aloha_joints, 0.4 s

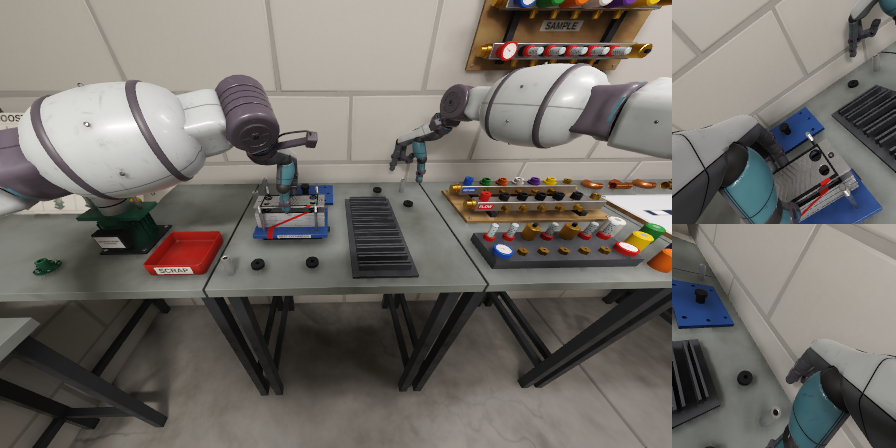R joints 141 39 -111 65 115 -48 -15, 989 -260 901, 0 1 -100, 83 56 0, 66, tips 21 -1 153, 22 117 156, 8 55 93. L joints 128 45 -82 113 59 -85 68, 774 108 928, 1 1 -100, -100 0 -1, 53, tips 21 -21 153, 29 -94 154, 5 -94 155. Torso joints 266. Base. Head -1 37. Camera 269 -2 1227, 79 -2 -61, -2 -100 0
[2.231, 0.779, -1.424, 1.980, 1.035, -1.476, 1.188, 0.44, 0.021, -0.021, 0.153, 0.029, -0.094, 0.154, 0.005, -0.094, 0.155, 2.467, 0.675, -1.942, 1.129, 2.001, -0.836, -0.256, 0.56, 0.021, -0.001, 0.153, 0.022, 0.117, 0.156, 0.008, 0.055, 0.093, 0.266, 0.000, 0.000, 0.000, -0.025, 0.654]

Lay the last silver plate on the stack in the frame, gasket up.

[2.219, 0.784, -1.443, 1.984, 1.017, -1.456, 1.199, 0.31, 0.022, -0.040, 0.150, 0.030, -0.082, 0.152, 0.006, -0.087, 0.153, 2.465, 0.675, -1.942, 1.129, 2.001, -0.835, -0.257, 0.37, 0.021, 0.017, 0.153, 0.022, 0.105, 0.154, 0.008, 0.055, 0.093, 0.267, 0.000, 0.000, 0.000, -0.026, 0.654]
